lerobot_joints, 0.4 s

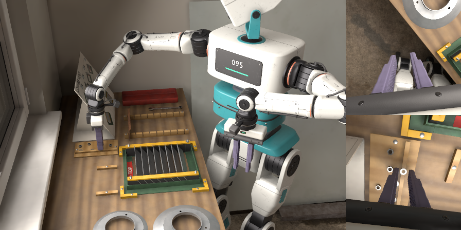R joints 72 71 -97 83 86 -66 54, 436 -482 39, 0 0 -100, 64 77 0, 22. L joints 108 50 -107 129 -82 81 94, 341 180 218, -1 0 -100, 30 -95 0, 31. Torso joints 376. Base. Camera 1353 814 1135, -62 -59 -52, -68 73 -1
{"right_j1.pos": 72.2, "right_j2.pos": 70.6, "right_j3.pos": -96.8, "right_j4.pos": 83.3, "right_j5.pos": 86.4, "right_j6.pos": -65.7, "right_j7.pos": 53.9, "right_grip.pos": 17, "left_j1.pos": 108.1, "left_j2.pos": 49.7, "left_j3.pos": -106.5, "left_j4.pos": 128.9, "left_j5.pos": -82.1, "left_j6.pos": 80.7, "left_j7.pos": 94.1, "left_grip.pos": 24, "t1.pos": 376.1, "forward.pos": 0.0, "left.pos": 0.0, "turn_left.pos": 0.0}

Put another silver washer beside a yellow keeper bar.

{"right_j1.pos": 70.4, "right_j2.pos": 69.7, "right_j3.pos": -97.1, "right_j4.pos": 82.1, "right_j5.pos": 86.2, "right_j6.pos": -63.6, "right_j7.pos": 53.8, "right_grip.pos": 17, "left_j1.pos": 108.1, "left_j2.pos": 49.8, "left_j3.pos": -106.5, "left_j4.pos": 128.9, "left_j5.pos": -82.1, "left_j6.pos": 80.7, "left_j7.pos": 94.1, "left_grip.pos": 24, "t1.pos": 376.1, "forward.pos": 0.0, "left.pos": 0.0, "turn_left.pos": 0.0}
